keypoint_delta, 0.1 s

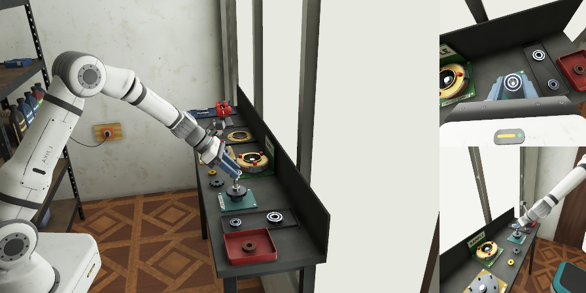R 18 582 1048, 69 72 -8, -12 0 -99, 38. Camera 700, -2 43 90, 100 5 0

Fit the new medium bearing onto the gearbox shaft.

R500521500499499490502499510
